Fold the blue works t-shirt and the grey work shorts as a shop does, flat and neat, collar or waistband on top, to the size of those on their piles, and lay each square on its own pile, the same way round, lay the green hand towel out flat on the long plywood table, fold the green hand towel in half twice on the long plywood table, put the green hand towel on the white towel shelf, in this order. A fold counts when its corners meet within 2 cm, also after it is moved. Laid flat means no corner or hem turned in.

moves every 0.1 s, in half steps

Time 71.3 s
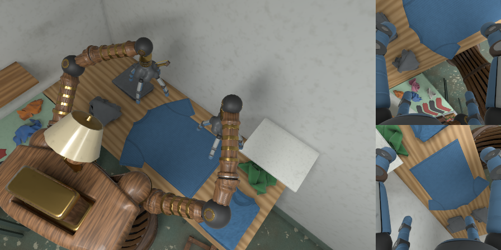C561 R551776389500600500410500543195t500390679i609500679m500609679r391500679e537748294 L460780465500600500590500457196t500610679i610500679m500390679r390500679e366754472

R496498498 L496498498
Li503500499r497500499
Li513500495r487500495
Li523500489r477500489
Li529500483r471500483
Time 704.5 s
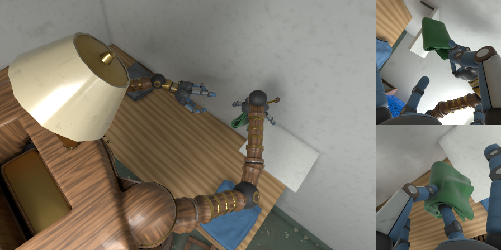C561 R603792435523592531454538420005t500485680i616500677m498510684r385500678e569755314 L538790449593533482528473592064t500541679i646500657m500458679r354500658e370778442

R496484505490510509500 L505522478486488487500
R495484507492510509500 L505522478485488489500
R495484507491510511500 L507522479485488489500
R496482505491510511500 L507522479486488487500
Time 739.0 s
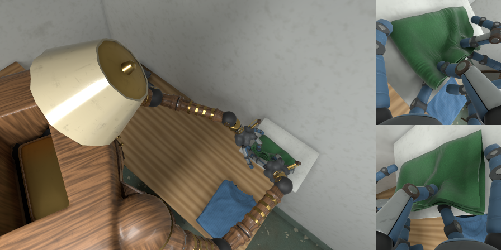C561 R635832381519570568480571432005t500485680i616500677m496510684r385500678e542787264 L614832400569567471562426474005t500510679i615500677m496485682r384500677e464778446

R493500501 L491500505500502500500
hold
hold
R498498499
hold
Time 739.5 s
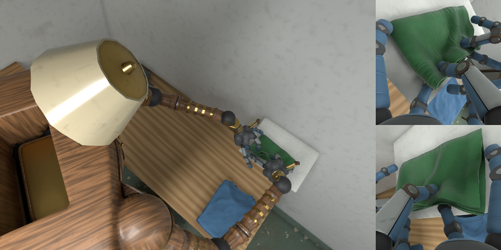C561 R634833382519570568480571432005t500485680i616500677m496510684r385500678e542787264 L614833401568567470561425474005t500510679i615500677m495485682r384500677e464778447

hold
hold
R500498500498498499500 L496498500500498500500
R501498503500496500500 L497498501500494500500
R503498503501494498500 L497498501502494501500
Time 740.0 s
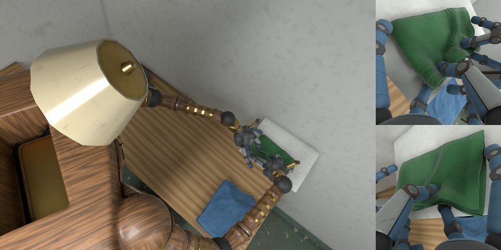C561 R634833382518571569482571432005t500485680i616500677m496510684r385500678e543787264 L614833401569567472562426475005t500510679i615500677m496485682r384500677e463779446

R507498505501492498500 L496498498502492501500
R508498508500490500500 L496498498500490500500
R507498510500490500500 L496498500500488500500
R507496510500488500500 L497498501500488500500
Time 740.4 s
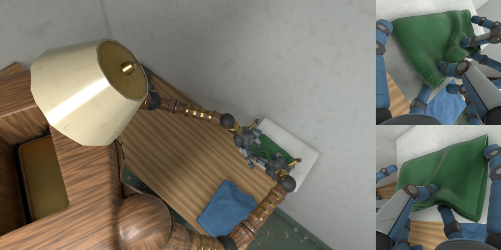C561 R636833385513571570487571431005t500485680i616500677m496510684r385500678e547783266 L614833401571567478564426480005t500510679i615500677m496485682r384500677e462781443

R506498507500488500500 L497498501500490500500
R508498508500490500500 L497498501500490500500
R507498510500490500500 L497498501500488500500
R507496510501488498500 L498498499500488500500
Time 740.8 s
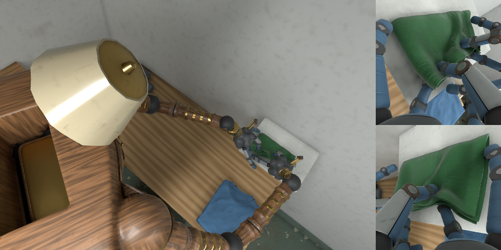C561 R638833387507570571493571430005t500485680i616500677m496510684r385500678e552779268 L614833401572567483565426486005t500510679i615500677m496485682r384500677e461784439

R507498510501488498500 L498498499502488501500
R509496510500490500500 L497500501502490501500
R505496509500492500500 L498500499500492500500
R504498506500494500500 L498498499500492500500
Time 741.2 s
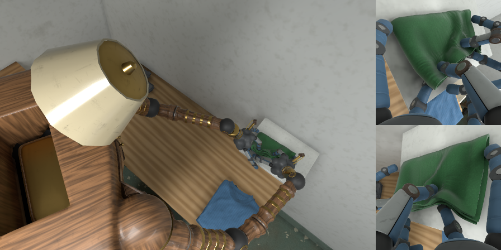C561 R639833389501570571498571430005t500485680i616500677m496510684r385500678e557775272 L615833402573567489566426490005t500510679i615500677m496485682r384500677e461787435

R500498504500496500500
R499496502 L496498500501498498500
hold
hold
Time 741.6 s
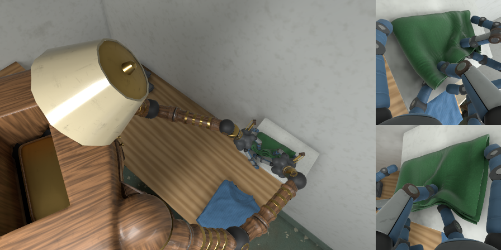C561 R640833389500570571499571430005t500485680i616500677m496510684r385500678e558774273 L615833402574567490566425491005t500510679i615500677m496485682r384500677e461788434

hold
L498498499t500485491i501500500
R498498499500498500500 L503496499t500492494i508500496m504519487r492500496
L503494499t500505498i520500489m504503494r480500488
L503494499t500514500i522500487m504491497r480500488
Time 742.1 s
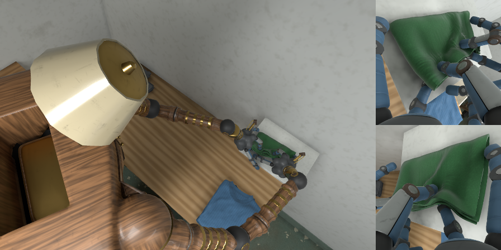C561 R640833389500570571499571430005t500485680i616500677m496510684r385500678e558773274 L616833402574567490566425491007t500511678i624500673m496485681r376500673e462787434

R496498500 L501494498t500514501i521500486m504490498r484500489
L500492500t500512501i513500490m503489499r486500490
Lt500504500i507500494m501495500r490500492
L498494499t500500501
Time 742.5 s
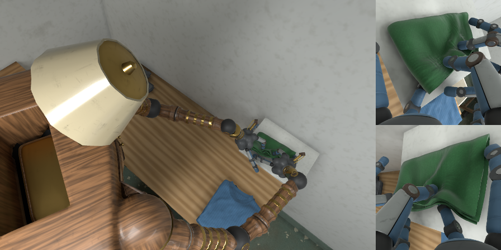C561 R640833389500570571499571430005t500485680i616500677m496510684r385500678e558773274 L617832402574567490566426491033t500527678i644500659m501474678r356500659e463787434

Li503500497m499501501
L498496499t500499500
L497496501
L497496501m500501500
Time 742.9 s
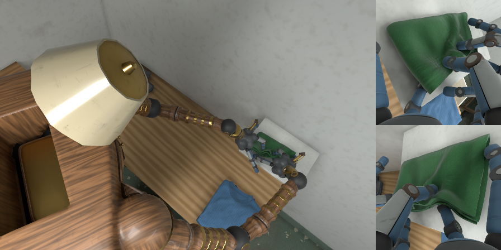C561 R640833389500570571499571430005t500485680i616500677m496510684r385500678e558773274 L617831401574567490566426491031t500525679i644500660m500475679r354500658e463787435

L496496500
L491496500
L488496501
L484496502
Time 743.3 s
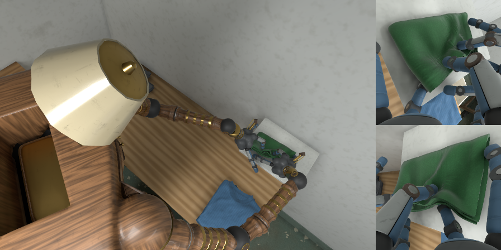C561 R640833389500570571499571430005t500485680i616500677m496510684r385500678e558773274 L616831402574567490566426491031t500525679i644500660m500475679r354500658e462787435

L479498502
L479498504
L475498502
L472498503
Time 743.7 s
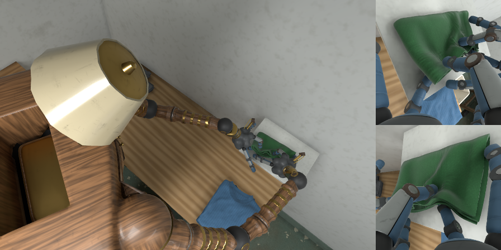C561 R640833389500570571499571430005t500485680i616500677m496510684r385500678e558773274 L612830402574567490566425491031t500525679i644500660m500475679r354500658e458789434

L472500505
L472498505
L472498503e487502505
L472498503e487500505
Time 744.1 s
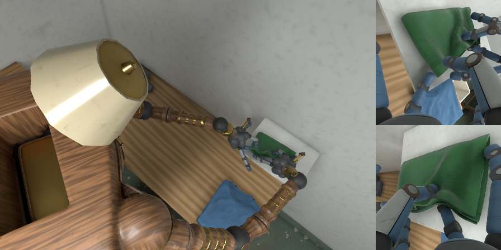C561 R640833389500570571499571430005t500485680i616500677m496510684r385500678e558773274 L606830403574566490566425491031t500525679i644500660m500475679r354500658e452791434

L472498503
L473496501
L472490499
L475480498
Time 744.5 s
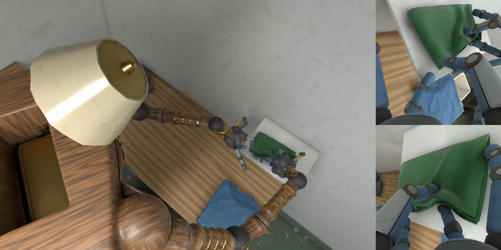C561 R640833389500570571499571430005t500485680i616500677m496510684r385500678e558773274 L600829403574566490566425491031t500525679i644500660m500475679r354500658e446793433

L473470497
L472462494499500502500
L471454496
L472450494
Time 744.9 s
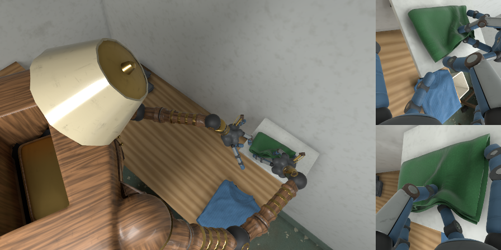C561 R640833389500570571499571430005t500485680i616500677m496510684r385500678e558773274 L595821403574567490566426491031t500525679i644500660m500475679r354500658e442794433

L471450496
L471454496
L470460498
L470464498e496494514
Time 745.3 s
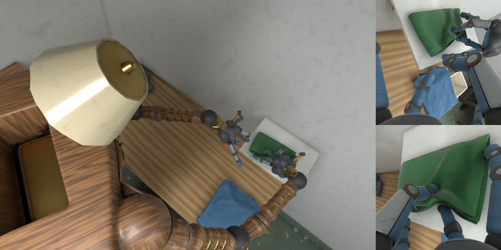C561 R640833389500570571499571430005t500485680i616500677m496510684r385500678e558773274 L589811402574567490566426492031t500525679i644500660m500475679r354500658e440794434

L471466501e495494515
L471466501e495494511
L470466500e493496510
L470468500
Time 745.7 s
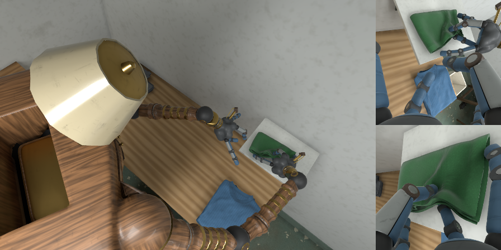C561 R640833389500570571500571430005t500485680i616500677m496510684r385500678e558773274 L583804402574567490566426492031t500525679i644500660m500475679r354500658e436794436

L469470502
L468468503
L468470503
L471474502
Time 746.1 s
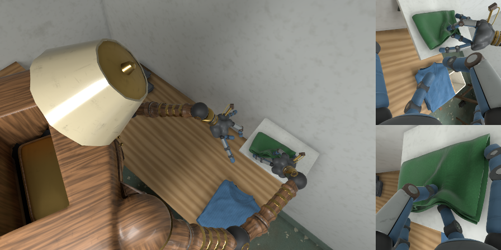C561 R640833389500570571499571430005t500485680i616500677m496510684r385500678e558773274 L576797402574567490566426492031t500525679i644500660m500475679r354500658e433793437

L480484500
hold
hold
L498500499
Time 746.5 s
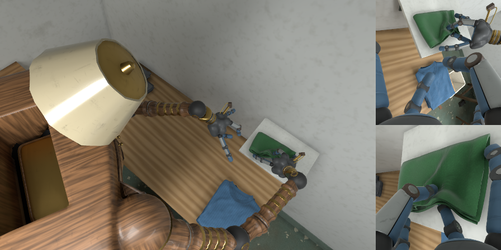C561 R640833389500570571499571430005t500485680i616500677m496510684r385500678e558773274 L574795403574567490566426492031t500525679i644500660m500475679r354500658e432793437

hold
hold
hold
L498498499
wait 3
R497496501t500516491i503500498m504473485r497500498
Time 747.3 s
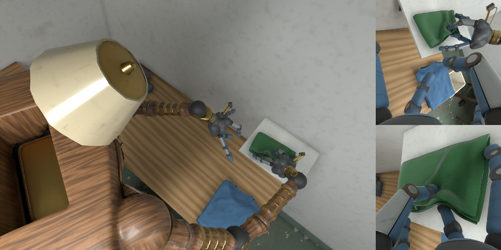C561 R640833389500570571499571430005t500485680i616500677m496510684r385500678e558773274 L574795403574567490566426492031t500525679i644500660m500475679r354500658e432793437

R498494505t500506495i515500492m504489492r485500492
R498494505t500495498i517500491m504508495r479500488
R498494505t500491499i521500487m504514495r479500487
R498494504t500489500i515500489m505516495r484500488
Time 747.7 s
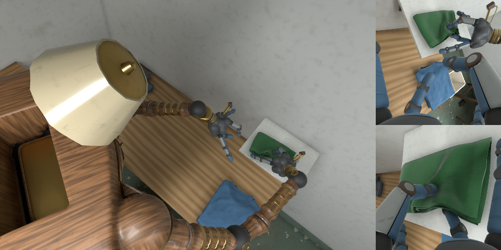C561 R640832391500570571499571430016t500480678i634500668m498516680r365500666e559773275 L574795403574567490566426492031t500525679i644500660m500475679r354500658e432793437

R497494503t500492500i510500492m503514497r489500491
R495494502t500498500i505500496m501507499
Rt500501500i506500495m500501500
R496496500t500507497i502500498m500490497r503500503
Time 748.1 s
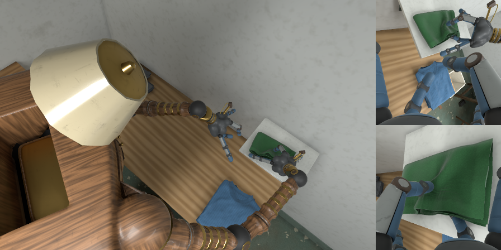C561 R640832391500570571500571430034t500474678i644500660m500528677r354500658e559772275 L574795403574567490566426492031t500525679i644500660m500475679r354500658e432793437

R497494501t500512494i496500503m500482493r507500506
Rt500512494i492500507m500482492r507500506
R496496498i492500506r508500506
R495496498500502500500i494500504r508500506
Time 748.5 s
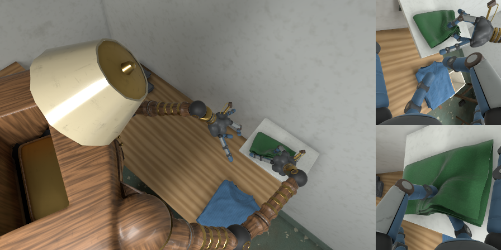C561 R640831392500570571500571430009t500484674i635500667m501513672r362500664e559772275 L574795403574567490566426492031t500525679i644500660m500475679r354500658e432793437

R493496495500506500500t500503499i495500503m499496498r508500506
R491496492500506500500t500502500i493500504m499497500r508500505
R488496488501506498500t500501500i492500505m499499500r508500505
R485498485500506500500t500501500i492500505m499500501r506500504
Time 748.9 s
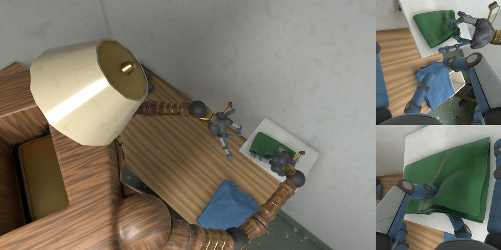C561 R639831390503570571497571430011t500484675i627500672m501514673r372500671e557775272 L574795403574567490566426492031t500525679i644500660m500475679r354500658e432793437

R483500484500506500500t500499501i493500504m499502502r507500504
R484496482500506500500t500498502i498500501m499504503r503500501
R482498481500504500500i502500499m499504502r498500498
R483498479500504500500t500499501i505500497m500503502r496500497
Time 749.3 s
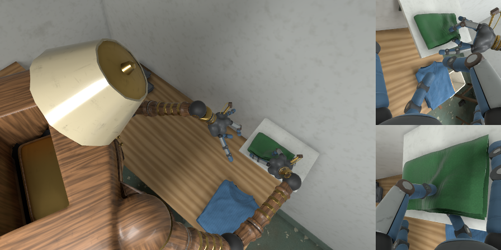C561 R636831386506570571494571430017t500481677i622500675m500518676r377500674e552779267 L574795403574567490566426492031t500525679i644500660m500475679r354500658e432793437

R480498480500506500500t500499501i507500495m500502501r494500496
R480498480500506500500t500499501i509500494m500502501r492500495
R482496481500506500500i510500494r491500494
R484496482500504500500i509500494r492500495
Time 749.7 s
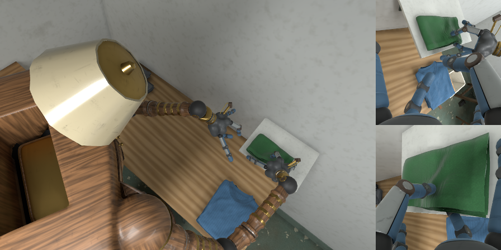C561 R632830382510570570490571430022t500480678i633500668m500521678r368500668e547784263 L574795403574567490566426492031t500525679i644500660m500475679r354500658e432793437

R486496483499506502500i506500495r493500495
R487492485497508501500t500499500i505500496r495500496
R489484484497508501500r496500497
R490476483497508501500i503500497r497500498
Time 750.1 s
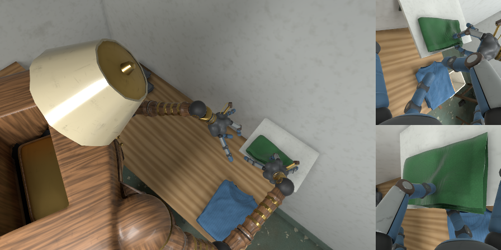C561 R630829378513571569486570430023t500479678i640500663m500521678r361500663e543786260 L574795403574567490566426492031t500525679i644500660m500475679r354500658e432793437

R490470483496510500500i502500498r497500498
R492464483496510500500m500501500e494504499
R495460482497510501500i502500499e496502498
R496460483497510501500
